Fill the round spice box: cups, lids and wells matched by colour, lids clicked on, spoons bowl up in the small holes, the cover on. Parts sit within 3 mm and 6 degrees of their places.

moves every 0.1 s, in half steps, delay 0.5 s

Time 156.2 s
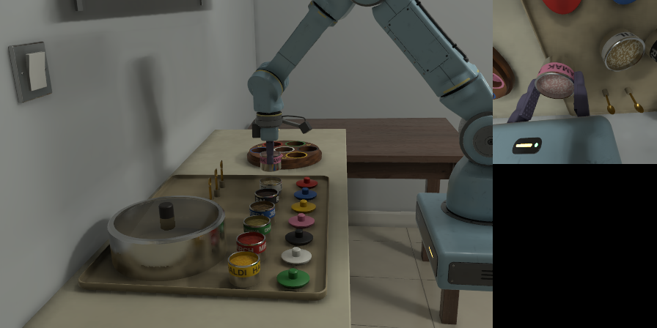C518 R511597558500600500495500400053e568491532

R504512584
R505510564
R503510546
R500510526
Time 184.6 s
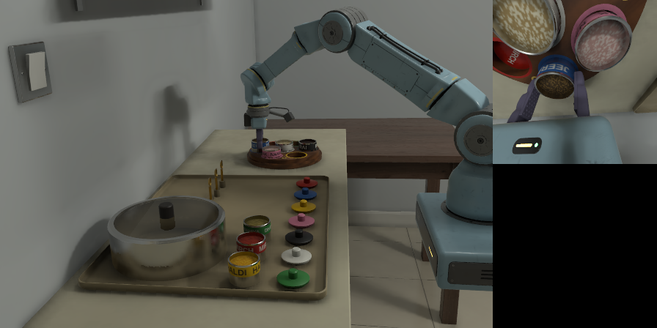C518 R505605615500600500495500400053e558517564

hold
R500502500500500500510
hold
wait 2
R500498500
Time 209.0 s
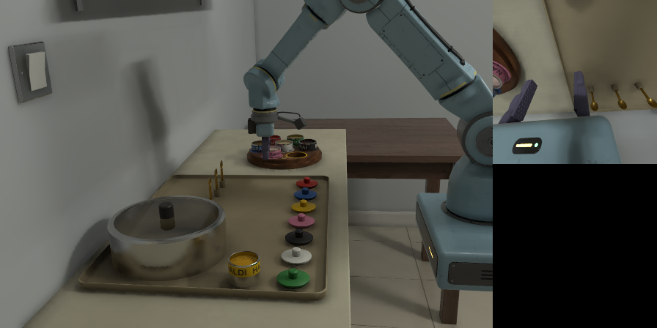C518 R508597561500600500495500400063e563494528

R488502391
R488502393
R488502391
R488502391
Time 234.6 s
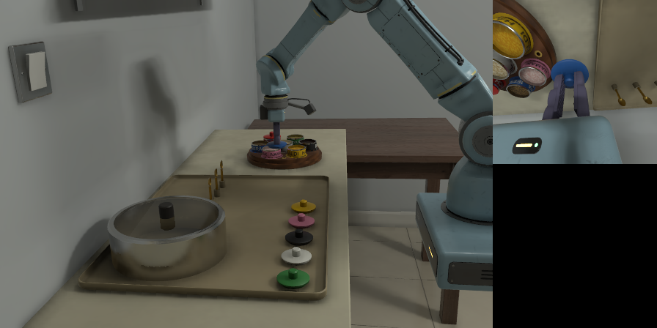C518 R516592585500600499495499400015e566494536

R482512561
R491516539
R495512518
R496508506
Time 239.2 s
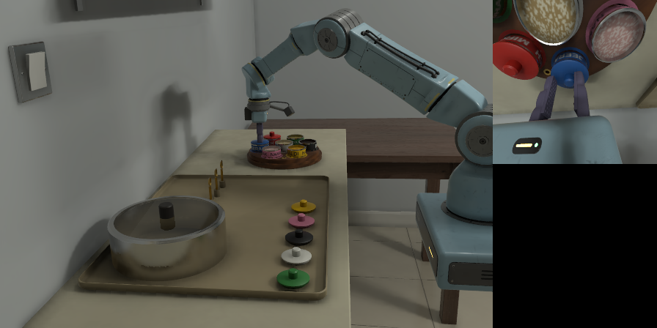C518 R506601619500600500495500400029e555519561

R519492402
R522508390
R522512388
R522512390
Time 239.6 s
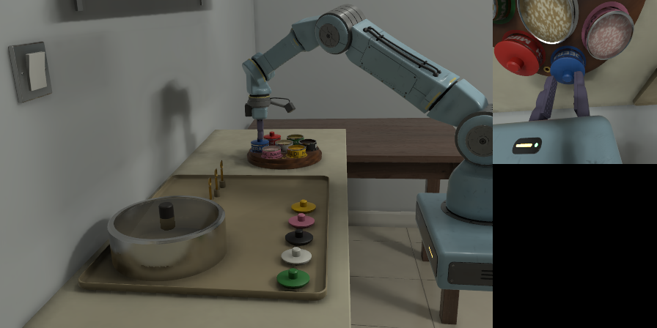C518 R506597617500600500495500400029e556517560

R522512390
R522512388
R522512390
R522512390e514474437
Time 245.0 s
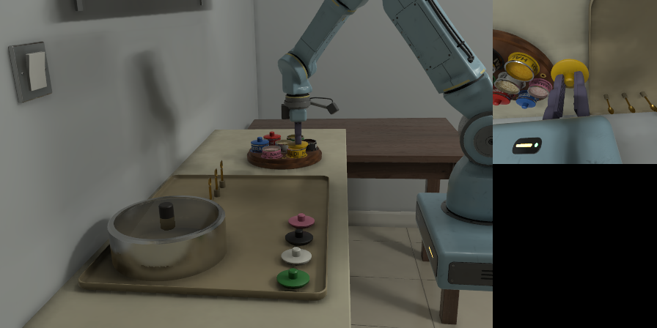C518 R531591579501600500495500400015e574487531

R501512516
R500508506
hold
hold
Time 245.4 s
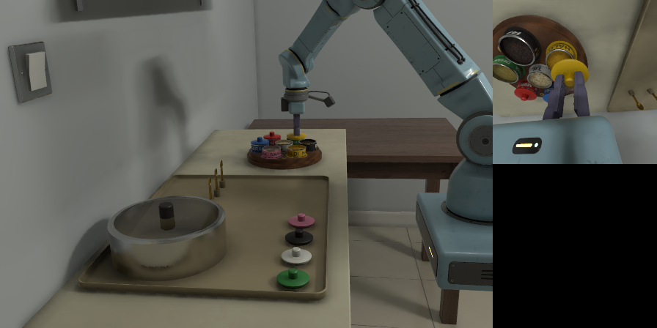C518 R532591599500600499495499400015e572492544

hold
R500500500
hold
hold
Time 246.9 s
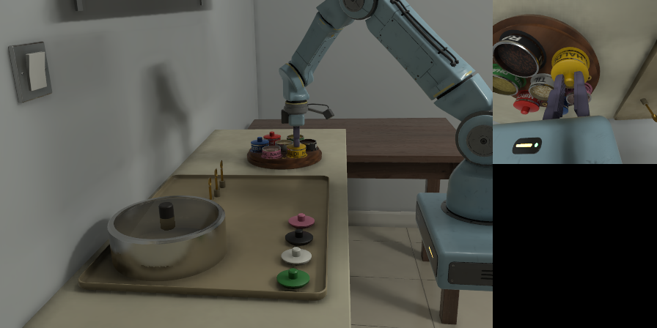C518 R532601603500600500495500400015e568498550

hold
R500518500
R500506500
R500496500
R502488500
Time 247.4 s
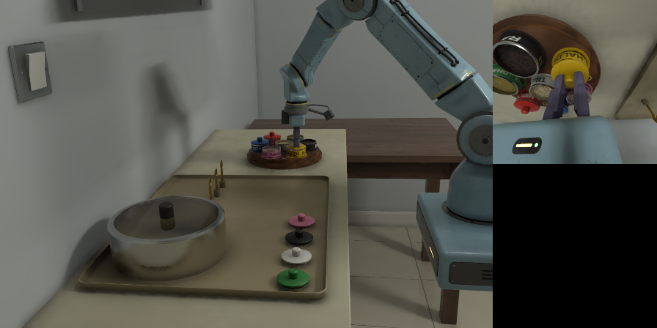C518 R532601603499600501495501400015e567498549

R500488500
R500492500
hold
hold
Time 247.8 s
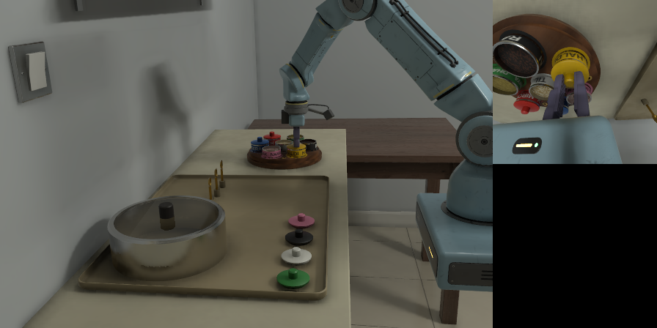C518 R532601603499600500495500400015e568498549

hold
hold
R500508500
R500516500
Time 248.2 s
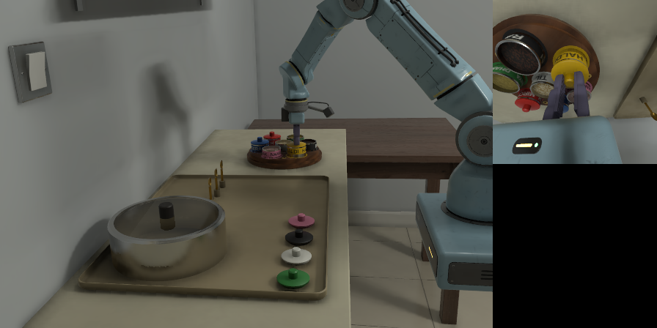C518 R532599603500600500495500400015e568498549

R500514500
hold
hold
R500504500500500498514
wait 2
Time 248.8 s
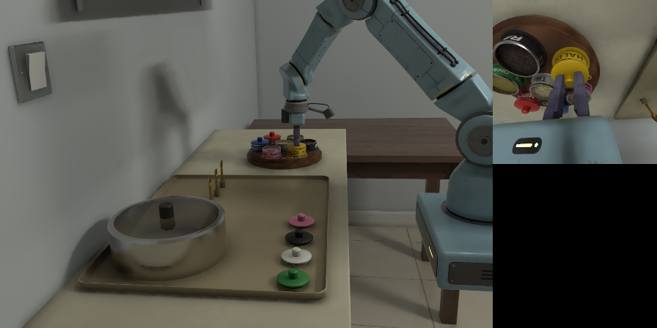C518 R532601603500600500495500400015e568498549

hold
hold
hold
R500496500
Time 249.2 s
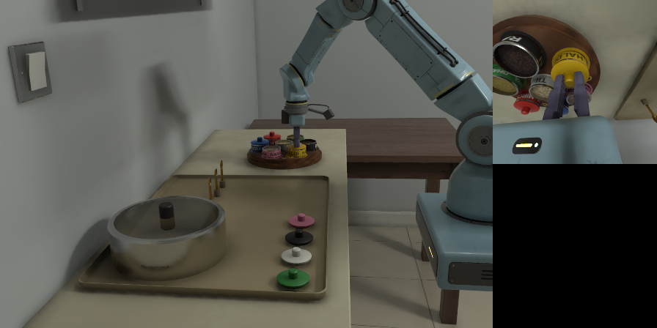C518 R532601603500600500495500400015e568498549

R500484498
R499472480
R497466452
R494474422
R493492400
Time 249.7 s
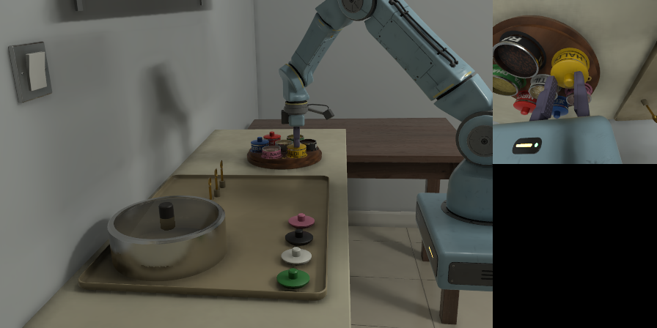C518 R532601602500600500495500400028e567498549

R492508390
R492512386
R494512388
R494512388
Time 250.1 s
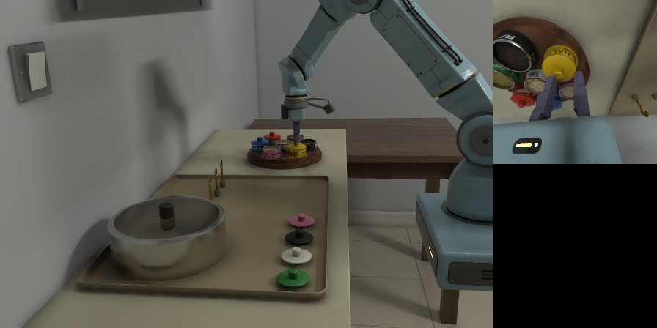C518 R532595595500600500495500400029e570494545

R492514388
R492514386e500492440
R492512386e500494438
R492510388e502494442
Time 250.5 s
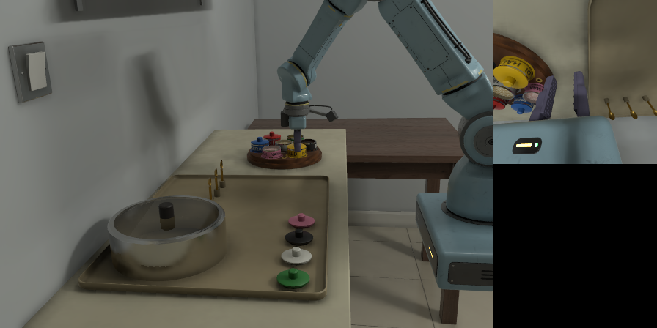C518 R530596572500600500495500400029e572488532

R492512388e502498444
R492514388e500500444
R494512386e500502442
R494512388e500504442
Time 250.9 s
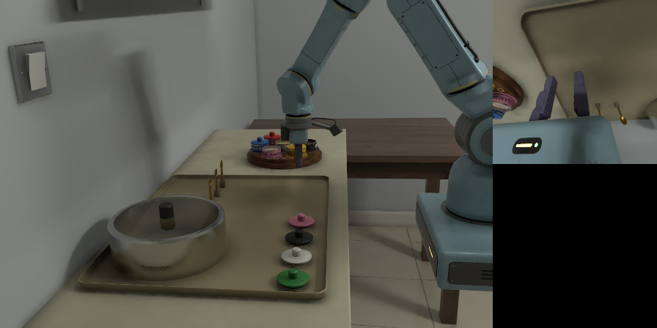C518 R529599547500600500495500400029e573485519

R492512392e500508442
R493510402e500510446
R494508418e501508456
R496506438498500500500e500508468
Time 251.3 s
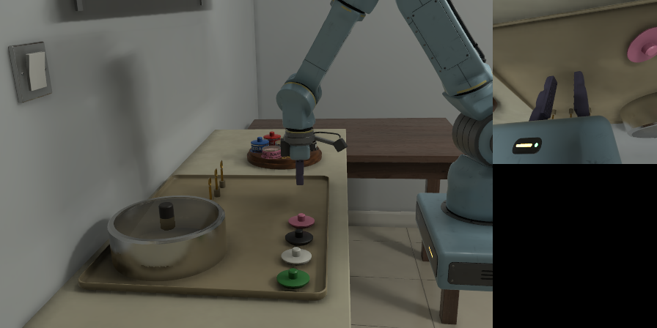C518 R527602523500600501495501400029e573485506

R498504466
R499502484
R500500494
hold
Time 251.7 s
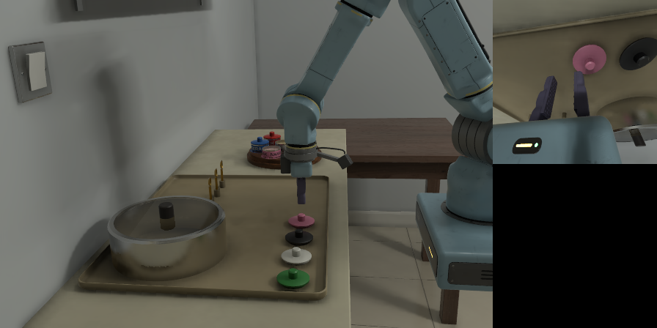C518 R526604500500600501495501400029e573486494

R500500500
hold
hold
R500512502
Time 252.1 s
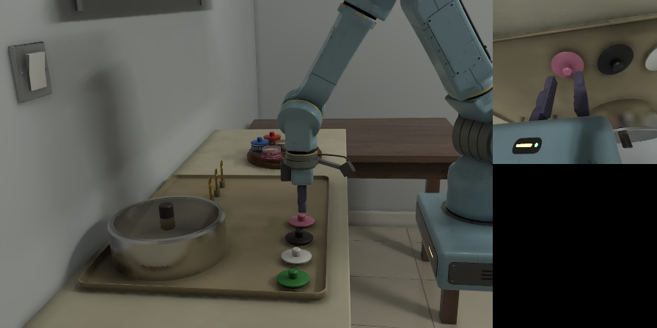C518 R525605493500600500495500400029e573487489

R498526504
R498530504
R500526504
R502516502
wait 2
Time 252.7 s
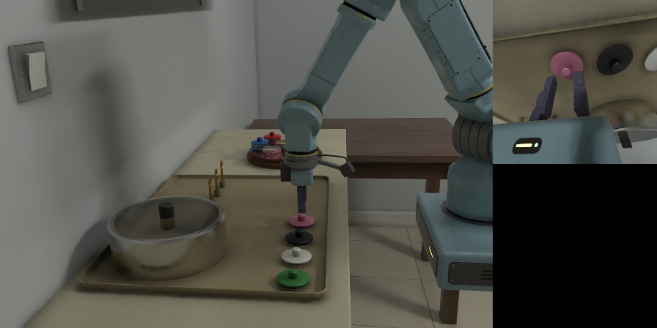C518 R525606493499600500495500400029e573488489

hold
hold
hold
R498500500500500500471
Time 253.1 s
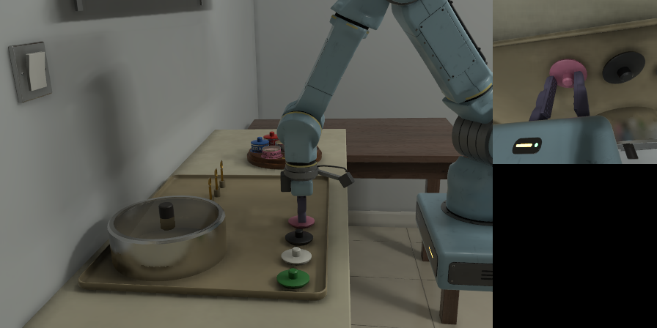C518 R525611494500600500495500400029e569490489

hold
hold
hold
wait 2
R500494500
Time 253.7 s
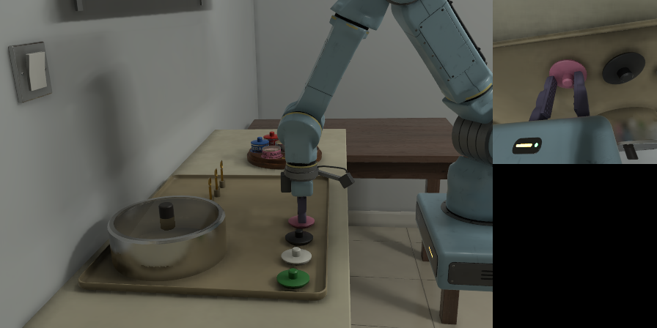C518 R525611494500600500495500400028e569490489

R500482500
R501464510
R498442528
R496438552
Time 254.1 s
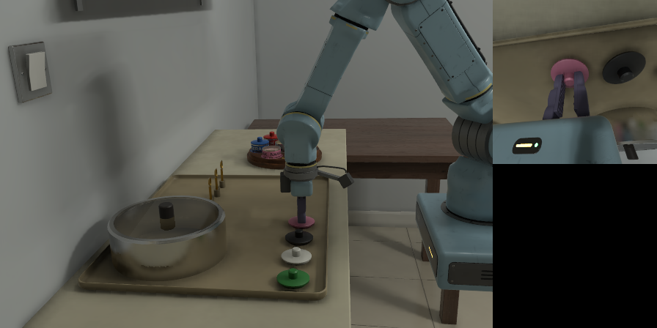C518 R525611494500600500495500400015e568490489

R494450579
R491468599
R489482605
R488488607
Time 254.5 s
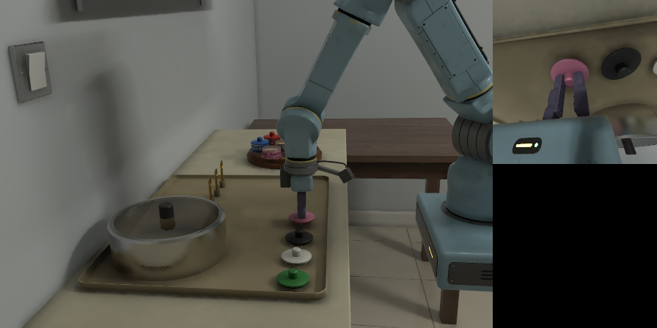C518 R525607495500600500495500400015e571488490

R490492607
R490492609
R490492609
R490492607
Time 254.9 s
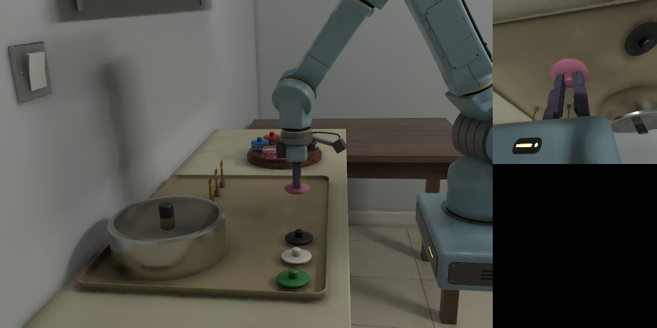C518 R523596511500600500495500400015e577483499

R489492605e479516544
R489492605
R490492607
R490492607
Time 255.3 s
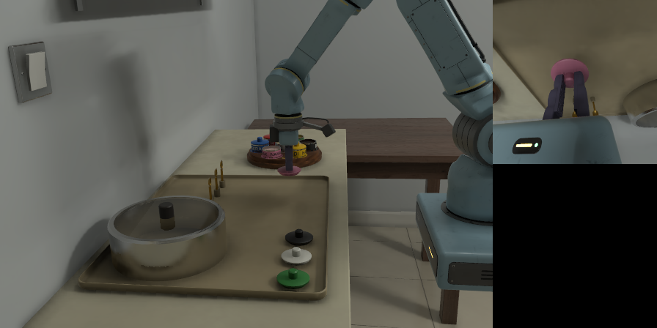C518 R521594534500600500495500400015e574484510

R490492609
R490492609
R490494609
R491498601
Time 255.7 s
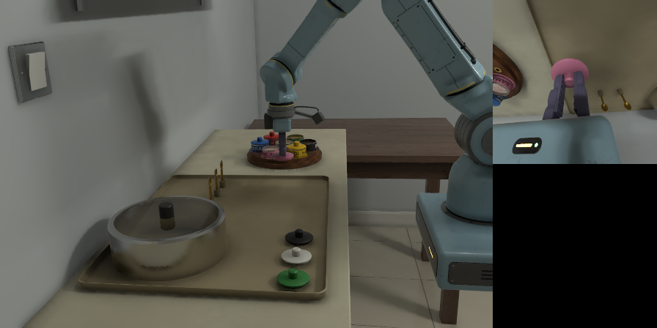C518 R519592557500600500495500400015e569488521

R492504589
R493510569
R495516544
R498514524
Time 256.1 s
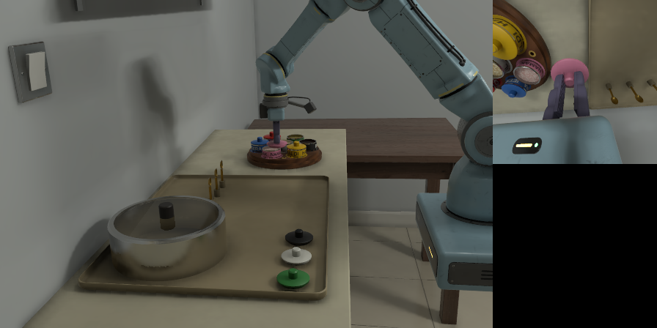C518 R516591581500600499495499400015e565494534

R499508510
R498504502
hold
R500502500
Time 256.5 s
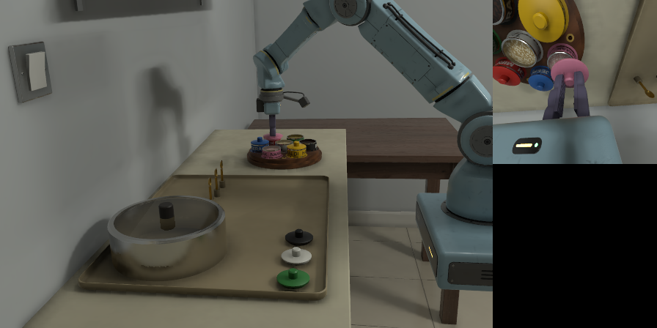C518 R515591600501600499495499400015e562501546

hold
hold
hold
R500512500
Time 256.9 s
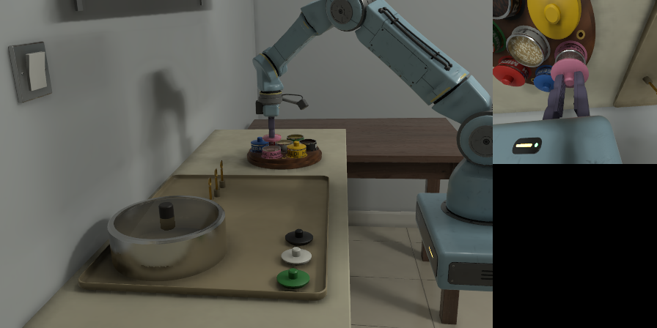C518 R514594603500600499495500400015e561504548

R498524502
R496530502
R498530500
R500530500
R500526500
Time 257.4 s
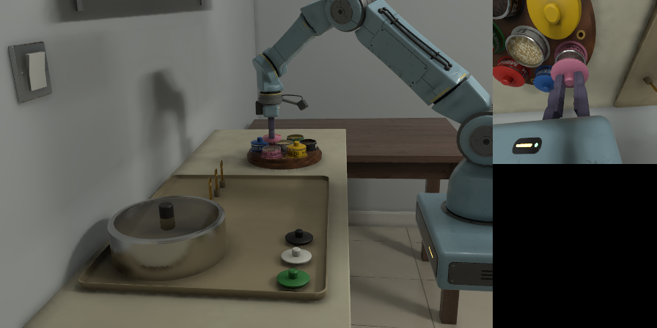C518 R514594603500600500495500400015e561504548

R500526500
R500532500500500500500
R500534500
hold
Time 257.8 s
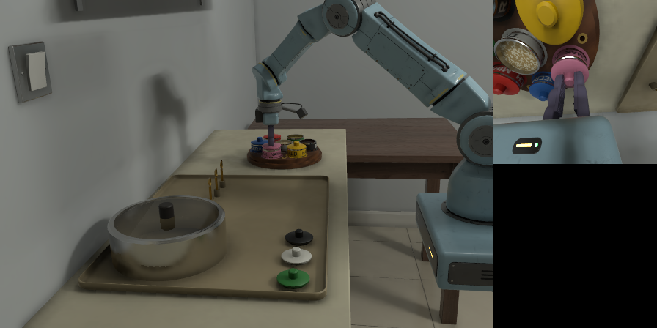C518 R514600604500600499495500400015e559506550

hold
R500520500e492510501
R500506500e496504498
R500496500e500498498
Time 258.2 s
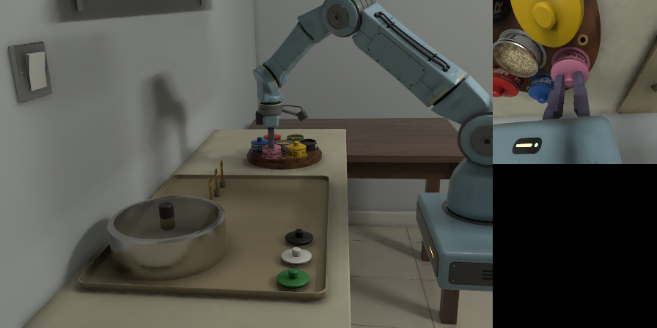C518 R514601604499600501495501400015e558507550

R500488500
R500486500
hold
hold
hold
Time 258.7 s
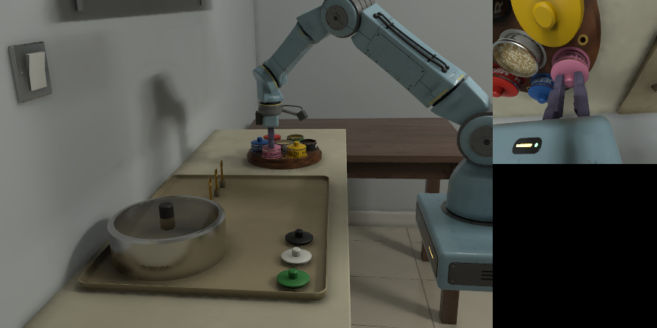C518 R514601604500600501495501400015e558507549

R500508500
R500516500
R500514500
hold
hold
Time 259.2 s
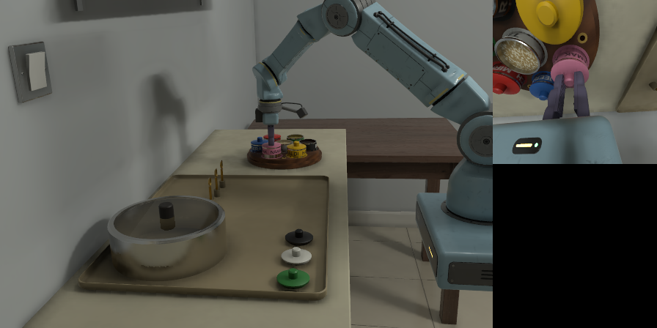C518 R514599604500600500495500400015e558506549

R500504500500500500514
hold
hold
hold
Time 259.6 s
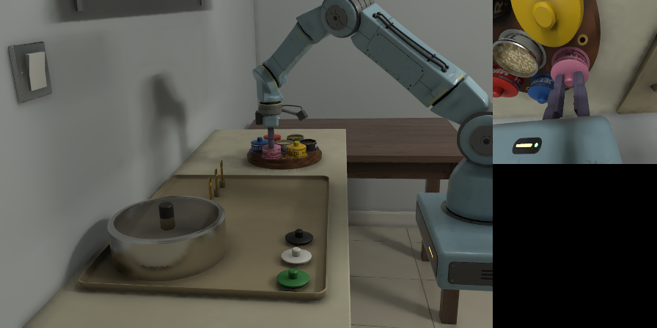C518 R514601604500600500495500400015e558507549

R500498502
R500486500
R501472482
R503462456
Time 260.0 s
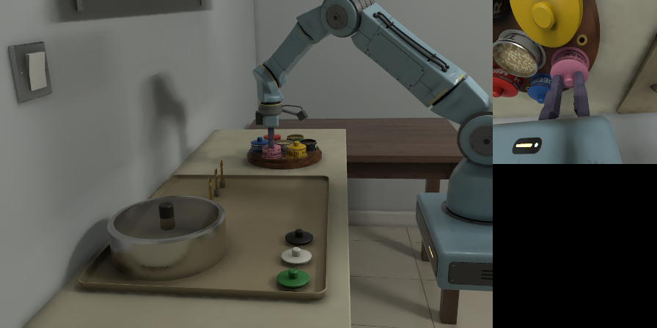C518 R514601603500600500495500400024e558507549

R505472427
R505490405
R506506391
R506510389
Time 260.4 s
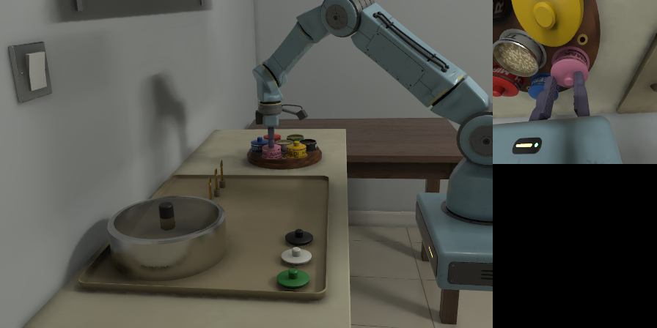C518 R514600604500600500495500400029e558506549

R506510391
R506510389498500498500e510478437
R506510389e508482437
R506510391
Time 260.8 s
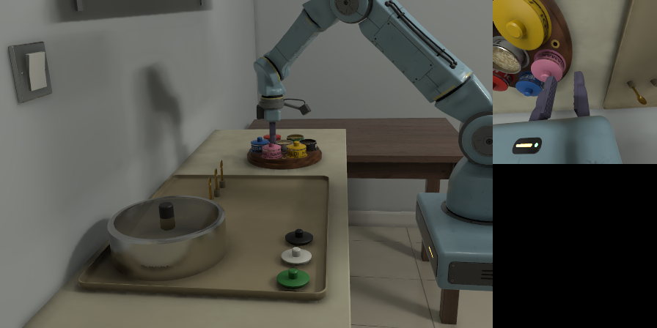C518 R515595589499600501495501400029e562498539

R508510391
R506510391
R506510389
R506510391
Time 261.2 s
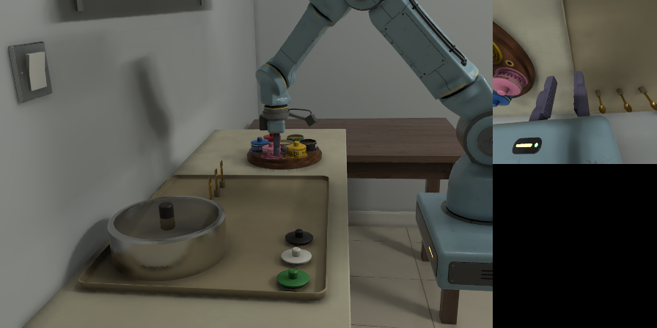C518 R516597565500600500495500400029e565492525

R506512391
R506510389
R508510389
R508510389e512504437
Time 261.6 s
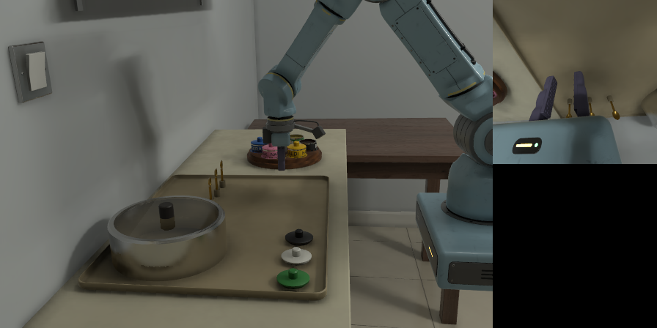C518 R518599541500600500495500400029e567488513

R506510391e509506435
R506510391
R507510395
R505510403500498498500
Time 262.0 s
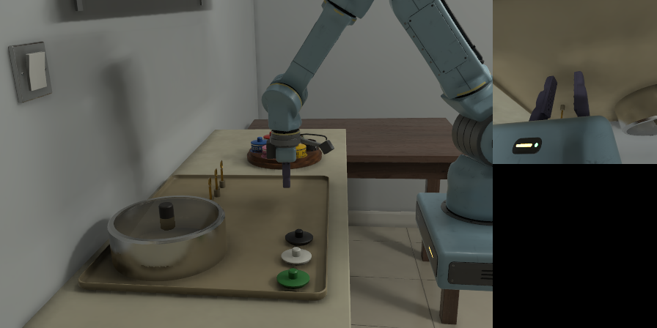C518 R519601518500600500495500400029e570487501

R504506421
R504504444
R502502468
R499502486
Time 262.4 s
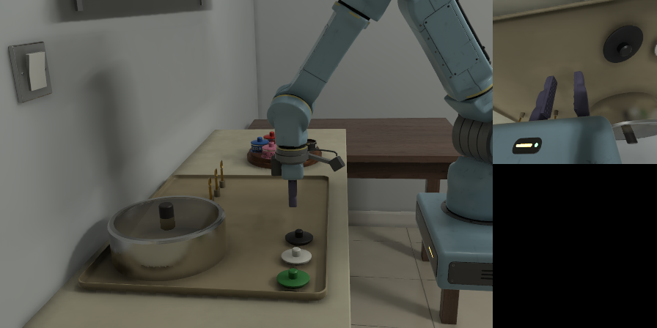C518 R521603494499600500495500400029e572488487

R500500494
hold
R500500500
hold
